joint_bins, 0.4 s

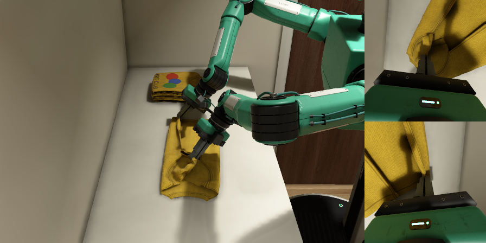R joints 105 16 -126 102 -127 55 12, 663 -37 37, 61 4 -79, 79 5 61, 3. L joints 104 41 -122 121 -129 82 31, 583 241 62, 53 32 -78, -66 -42 -62, 3. Torso joints 555. Base. Camera 492 1264 862, 11 -83 -54, -99 -12 -1

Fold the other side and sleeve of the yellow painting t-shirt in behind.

125 128 127 131 114 132 138 11 119 123 124 128 116 134 141 12 128 128 128 128
